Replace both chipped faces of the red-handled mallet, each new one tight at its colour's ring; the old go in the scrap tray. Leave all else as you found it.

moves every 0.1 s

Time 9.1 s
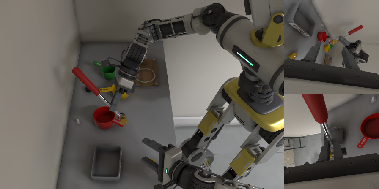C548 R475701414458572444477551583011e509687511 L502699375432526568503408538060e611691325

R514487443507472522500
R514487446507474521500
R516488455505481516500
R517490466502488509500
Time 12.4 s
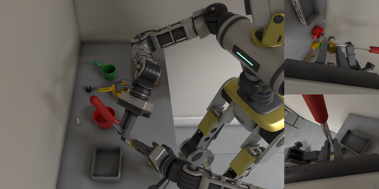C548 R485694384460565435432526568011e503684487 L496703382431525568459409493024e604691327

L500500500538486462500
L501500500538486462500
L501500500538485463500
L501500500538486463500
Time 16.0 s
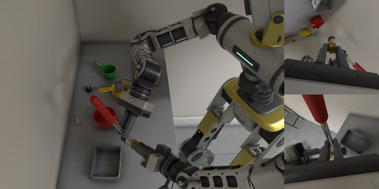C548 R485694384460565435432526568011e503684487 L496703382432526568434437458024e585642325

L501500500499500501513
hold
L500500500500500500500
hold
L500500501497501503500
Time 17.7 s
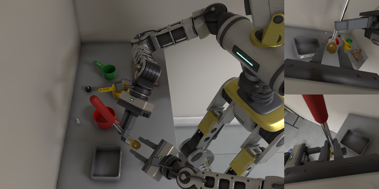C548 R485694384461565435432526568011e503684487 L496703382431526568562472573037e594659320

L500499500463514536500
L500500500463514536500
L501500500464514536500
L500500500464513536500
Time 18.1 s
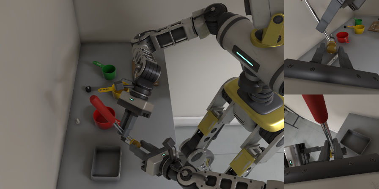C548 R485694384461565435432526568011e503684487 L496703382432526568570548552037e597664320

L500500500463513536500
L500500501463514536500e502508501
L501500500464514536500
L500500500464513536500
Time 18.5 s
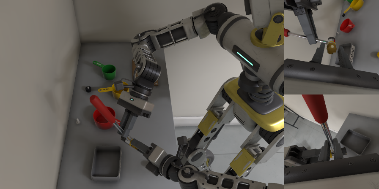C548 R485693384460565435431526568011e503684487 L496703382432525568535594500037e598669320

L500501500463513536500
L500500500463514536500
L501500500464514535500
L500500500464513536500
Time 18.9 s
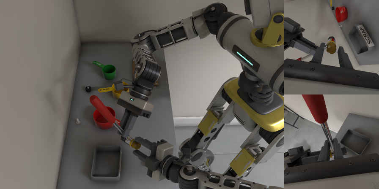C548 R485694384461565435432526568011e503684487 L496703382432526568478582447037e600674321

L500500501463513536500
L500500501463514536500
L500499500464514536500
L500500500464514536500
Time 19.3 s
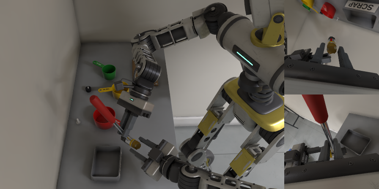C548 R485694384461565435432526568011e503684487 L496703382431526568435520427037e602681322

L500500500463514536500e502510504
L500500500466512533500
L500499500479508521500
L501500501
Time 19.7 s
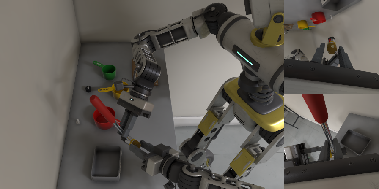C548 R485693384460565435432526568011e503684487 L496703382431526568429457445037e603685324

L500500500499500501500
L500500500500500500463
L500500500
hold
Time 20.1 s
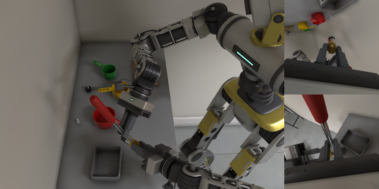C548 R485694384460565435432526568011e503684487 L496703382431526568429455445024e603685324

hold
L500500500503499497500
L500500500516494484500
L501500500529489471500
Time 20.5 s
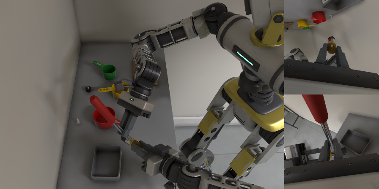C548 R485694384460565435432526568011e503684487 L496703382431526568427469439024e603684324

L501500500535487465500
L500500500537486464500
L500500500537486464500
L500500500537486464500
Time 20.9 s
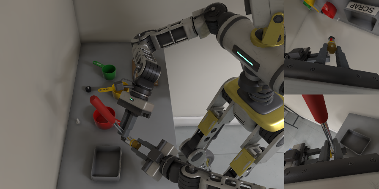C548 R485694384461565435431526568011e503684487 L496703382431526568445543428024e602679322

L501500500537487464500
L501500500537487464500e495483496
L500500500536486464500
L500500500536486464500
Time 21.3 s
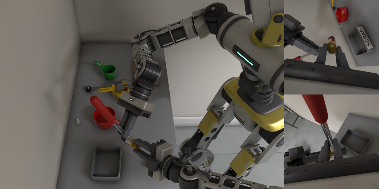C548 R485694384461565435431526568011e503684487 L496703382431526568496592461024e600672320

L501500500537486464500
L501500500537487464500
L500500501537487465500
L500499501537486465500
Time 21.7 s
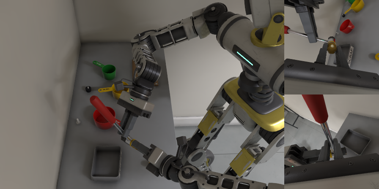C548 R485694384461565435431526568011e503684487 L496703382432526568550585518024e598667320

L501499500536486464500
L500499500536487464500
L500500500537486464500
L500500500537486464500
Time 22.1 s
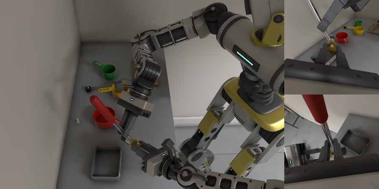C548 R485693384461565435431526568011e503684487 L496703382432526568573525564024e596661320

L500500500537486465500
L500500500537486465500
L500500500536486464500
L500499500536486464500
